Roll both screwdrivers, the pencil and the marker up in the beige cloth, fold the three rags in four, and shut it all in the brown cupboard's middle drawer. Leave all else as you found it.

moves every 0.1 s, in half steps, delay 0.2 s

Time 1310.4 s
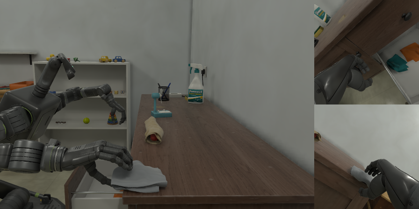C510 R482575401574567506567426506052t515513624i521580625m504580625r487581622l472583609e357571418 L443606647490599499401490498022t515472624i521434625m504434625r488434622l472433610e360567693

R507504502
R504506501
R502508501
R501510502
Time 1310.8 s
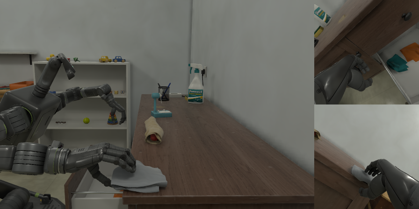C510 R484576401574567506567426506052t515513624i521580625m504580625r487581622l472583609e359570418 L443606647490599499401490498022t515472624i521434625m504434625r488434622l472433610e360567693

R501510502
R498508501
R498506501
R498502501
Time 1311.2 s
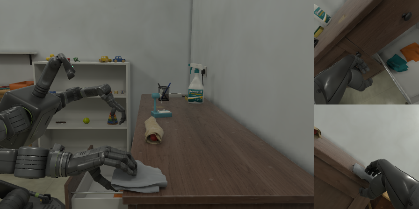C510 R484579401574567506567426506052t515513624i521580625m504580625r487581622l472583609e359570418 L443606647490599499401490498022t515472624i521434625m504434625r488434622l472433610e360568693

hold
hold
Rt500505500i500496500m500496500r500495500l500494500
R498494501i500495500m500495500l500493500
R498492501t500505500i500495500r500495500l500493500
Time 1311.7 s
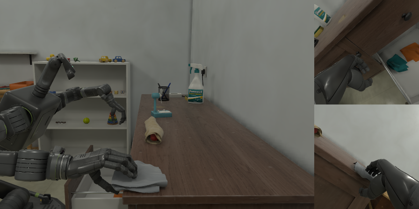C510 R484579401574567506567426505052t515513624i521580625m504580625r487581622l472583609e359570418 L443606647490599499401490498022t515472624i521434625m504434625r488434622l472433610e360568693

R496490501t500504500i500495500m500496500r500495500l500494500
R497490503t500504500i500495500m500496500r500495500l500494500
R496490501i500495500m500496500r500495500l501494500
Rt500504500i500495500m500496500r500495500l501494500
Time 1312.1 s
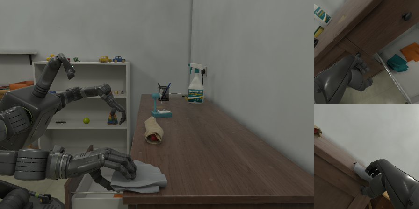C510 R484579401574567506567426505040t515519624i521574625m504574625r487574622l472574609e359570418 L443606647490599499401490498022t515472624i521434625m504434625r488434622l472433610e360568693

R498492501t500504500i500495500m500496500r500495500l500495500
R498492501t500504500i500495500m500496500r500495500l500495500
R496492501t500504500i500495500m500496500r500495500l500496500
R496492501t500504500i500495500m500496500r500495500l500496500
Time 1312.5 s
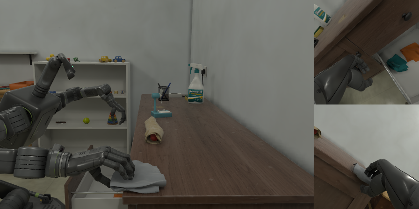C510 R484577401574567506567426505029t515524624i521567625m504569625r487567622l472566609e359570418 L443606647490599499401490498022t515472624i521434625m504434625r488434622l472433610e360568693

R497492503t500504500i500495500m500496500r500495500l500496500
R499490502t500504500i500495500m500496500r500495500l500496500
R498490501t500504500i500495500m500496500r500494500l500496500
R496492501t500504500i500495500m500496500r500494500l500496500
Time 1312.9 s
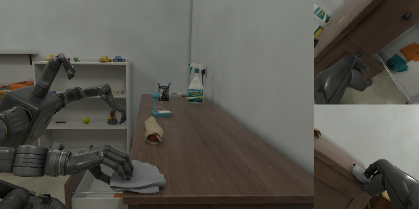C510 R484576401574567506567426505019t515529624i521561626m504564625r487561622l472561609e359570418 L443606647490599499401490498022t515472624i521434625m504434625r488434622l472433610e360568693

R496492501t500504500i500494500m500496500r500494500l500496500
R496492501501500502500t500505500i500494500m500496500r500494500l500496500
R498492501t500505500i500494500m500496500r500494500l500495500
Rt500505500i500494499m500496500r500494500l500495500
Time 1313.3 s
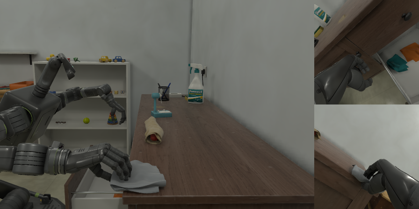C510 R483576401574567506567426505010t515533624i521556626m504560625r487555622l472556609e359570418 L443606647490599499401490498022t515472624i521434625m504434625r488434622l472433610e360568693

R499494502t500505500i500493498m500495500r500495500l501495500
Rt500506500m500495500
Rt500508499m500495500
Rt500503499i499498499m500495500l500499500
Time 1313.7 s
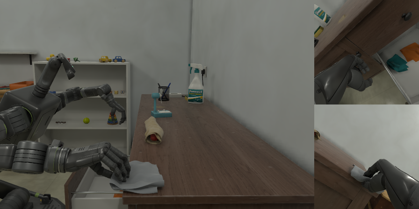C510 R483575401574567506567426505002t515536625i522552626m504553625r487548622l473550609e359570418 L443606647490599499401490498022t515472624i521434625m504434625r488434622l472433610e360567693

Rm500494500
Rt500509498i499496499m500498499
Rt501518495i499492498m501498498
R498498501t502525491i499489495m501496496
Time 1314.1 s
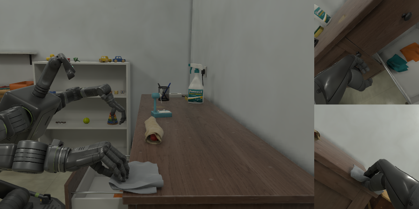C510 R483575401574567506567426505001t515535626i521552626m504550626r487547622l472549609e359570418 L443606647490599499401490498022t515472624i521434625m504434625r488434622l472433610e360567693

Rt503526490i498487494m501493496
hold
hold
Ri500486495
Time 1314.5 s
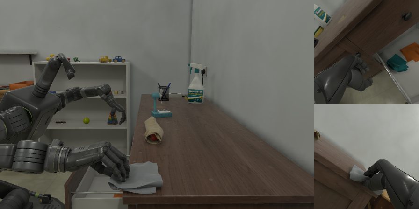C510 R483575401574567506567426505000t515538625i521552626m504553626r487547622l472549609e359570418 L443606647490599499401490498022t515472624i521434625m504434625r488434622l472433610e360567693

hold
hold
hold
R498494501
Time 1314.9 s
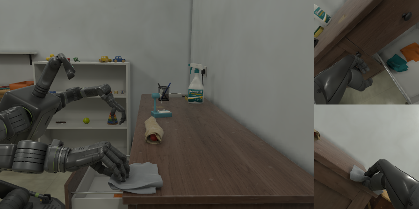C510 R483575401574567506567426505000t515538625i522552626m504553626r487547622l472549609e359570418 L443606647490599499401490498022t515472624i521434625m504434625r488434622l472433610e360567693

R500488500
R502480501
R505472503
R507464502499500498500
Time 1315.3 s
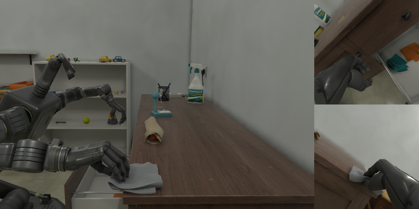C510 R484573401574568506567426505000t515538625i522552626m504553626r487547622l472549609e359570418 L443606647490599499401490498022t515472624i521434625m504434625r488434622l472433610e360568693

R509458502
R509456502
R509456502
R509456502498500507500
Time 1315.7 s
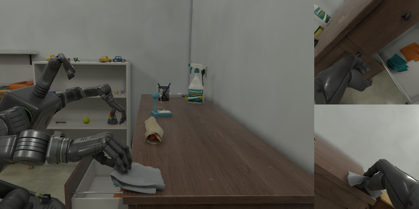C510 R486567401574567506567426505000t515538625i522552626m504553626r487547622l472549609e362569418 L443606647490599499401490498022t515472624i521434625m504434625r488434622l472433610e360567693

R511456503498500515500
R513454502497502520500
R513454502498502521500e548468507
R513454501498502521500e551462510
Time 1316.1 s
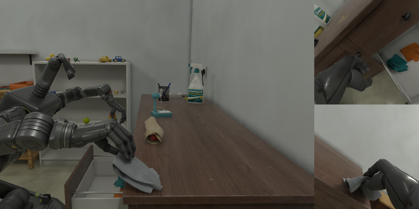C510 R488559401568573505572431506000t515538625i522552626m504553626r487547622l472549609e368566419 L443606647490599499401490498022t515472624i521434625m504434625r488434622l472433610e360567693

R513454501499500519500e552458516
R513458502499500519500e554454520
R515460502497500520500e556454521
R513458501497500520500
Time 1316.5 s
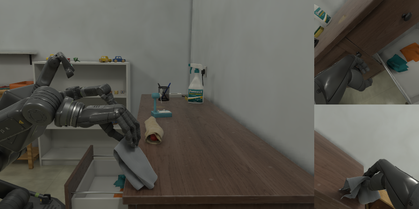C510 R490552401558581505581442506000t515538625i522552626m504553626r487547622l472549609e377558421 L443606647490599499401490498022t515472624i521434625m504434625r488434622l472433610e360567693

R509460502499500517500
R505470503499500511500
R503482503498502507500
R501492502
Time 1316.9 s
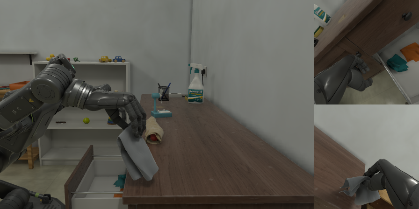C510 R492545401548587504587451507000t515538625i522552626m504553626r487547622l472549609e386550426 L443606647490599499401490498022t515472624i521434625m504434625r488434622l472433610e360568693

hold
R498496501500500500500
hold
hold
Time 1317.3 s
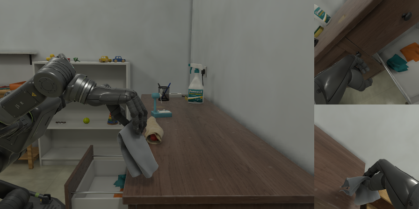C510 R493545401547588503588453507000t515538625i522552626m504553626r487547622l472549609e387549426 L443606647490599499401490498022t515472624i521434625m504434625r488434622l472433610e360568693

hold
hold
hold
hold
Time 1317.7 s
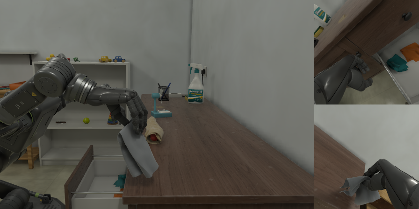C510 R493545401547588503588453507000t515538625i522552626m504553626r487547622l472549609e388549426 L443606647490599499401490498022t515472624i521434625m504434625r488434622l472433610e360568693

hold
hold
hold
hold
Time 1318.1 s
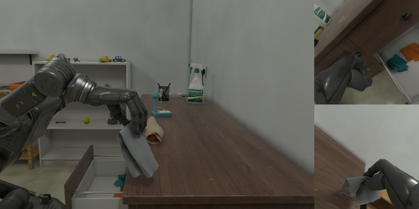C510 R493545401547588503588453507000t515538625i522552626m504553626r487547622l472549609e388549426 L443606647490599499401490498022t515472624i521434625m504434625r488434622l472433610e360568693

hold
hold
hold
hold
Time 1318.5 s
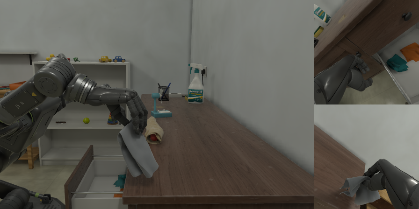C510 R493545401547588503588453507000t515538625i522552626m504553626r487547622l472549609e388549426 L443606647490599499401490498022t515472624i521434625m504434625r488434622l472433610e360568693

hold
R494498508501500502500
R490498515501500504500
R482498530500500508500
R473498543499500511500e487518489
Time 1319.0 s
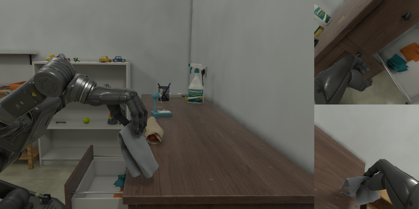C510 R492545402546589503588454507000t515538625i522552626m504553626r487547622l472549609e387549426 L443606647490599499401490498022t515472624i521434625m504434625r488434622l472433610e360568693

R465500554498502515500e482520488
R463500559499502517500e487520491
R462498563501502516500
R461500567501502518500
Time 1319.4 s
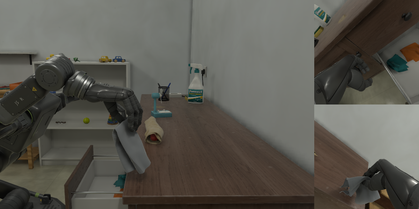C510 R487545410539592502592461506000t515538625i522552626m504553626r487547622l472549609e383552424 L443606647490599499401490498022t515472624i521434625m504434625r488434622l472433610e360567693

R461500567499502519500
R460498565499502519500
R460498565499502517500
R460500565501500516500
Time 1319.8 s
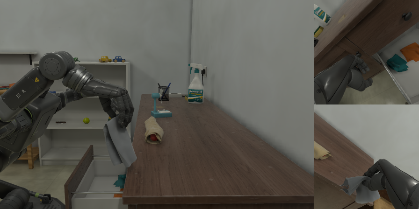C510 R479546422528596501596472505000t515538625i522552626m504553626r487547622l472549609e381553423 L443606647490599499401490498022t515472624i521434625m504434625r488434622l472433610e360567693

R462502565499500519500e511502503
R462502565501502518500e516504504
R467504566499502519500e516500506
R467506566499502517500e510490505
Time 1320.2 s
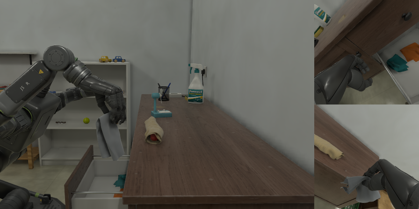C510 R472546435517599501598483504000t515538625i522552626m504553626r487547622l472549609e382554423 L443606647490599499401490498022t515472624i521434625m504434625r488434622l472433610e360567693

R471512567500500515500e512494505
R478518567501500510500e509498504
R482524568500500508500e509498504
R484526567500500508500
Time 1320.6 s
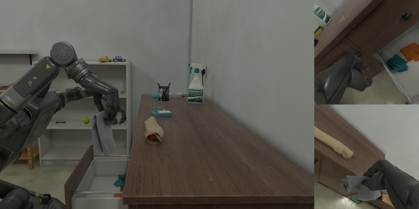C510 R466549447507600500600493503000t515538625i522552626m504553626r487547622l472549609e383553424 L443606647490599499401490498022t515472624i521434625m504434625r488434622l472433610e360567693

R486528566
R488532566500500506500
R490532567500500506500
R488530568500500508500
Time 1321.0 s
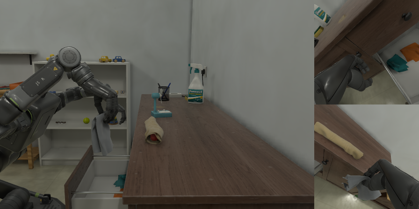C510 R462555462502600500600498503000t515538625i522552626m504553626r487547622l472549609e385553424 L443606647490599499401490498022t515472624i521434625m504434625r488434622l472433610e360567693

R488530566
R488530566502498506500
R488532568500498506500
R488532568500500508500e527488515
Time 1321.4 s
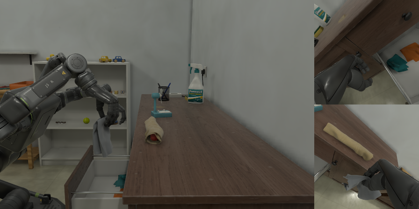C510 R461561473498600500600502503000t515538625i522552626m504553626r487547622l472549609e389552426 L443606647490599499401490498022t515472624i521434625m504434625r488434622l472433610e360567693

R488530566500500506500e528486517
R488530566502500506500e530488518
R488530566502500506500e535492521
R488532566500500506500e538490524
